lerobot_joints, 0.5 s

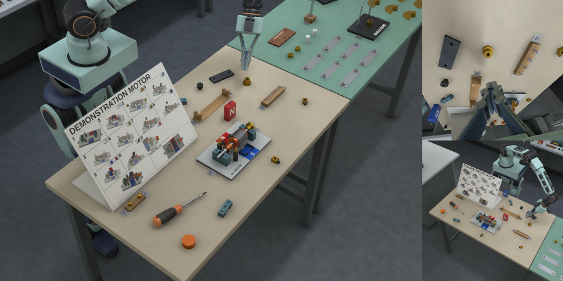R joints -56 61 10 65 -35 77 -39, 398 425 113, 23 -47 -85, 89 45 0, 0. Torso joints 411. Base. Camera 1276 -914 1301, -43 56 -71, 79 61 0
{"j1.pos": -56.2, "j2.pos": 61.4, "j3.pos": 9.9, "j4.pos": 65.2, "j5.pos": -34.7, "j6.pos": 77.4, "j7.pos": -39.2, "grip.pos": 0, "t1.pos": 411.3, "forward.pos": 0.0, "left.pos": 0.0, "turn_left.pos": 0.0}

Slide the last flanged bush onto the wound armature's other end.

{"j1.pos": -65.5, "j2.pos": 66.6, "j3.pos": 6.0, "j4.pos": 64.6, "j5.pos": -45.1, "j6.pos": 78.6, "j7.pos": -41.7, "grip.pos": 28, "t1.pos": 411.4, "forward.pos": 0.0, "left.pos": 0.0, "turn_left.pos": 0.0}
